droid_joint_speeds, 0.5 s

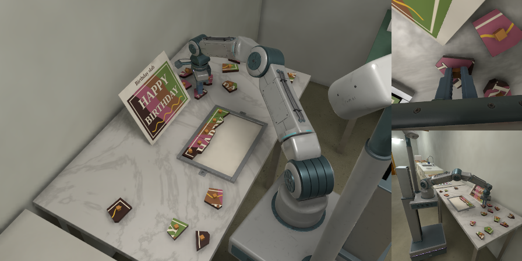R joints 38 64 30 57 -29 65 -63, 676 -281 30, 0 0 -100, 80 -61 0, 12. Torso joints 541. Base. Camera -106 705 1124, 43 -53 -73, -78 -63 0

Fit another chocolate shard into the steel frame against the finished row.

[0.02, -0.33, -0.06, 0.40, 0.12, -0.07, 0.76, 0.90, -0.001, 0.000, 0.000, 0.000]
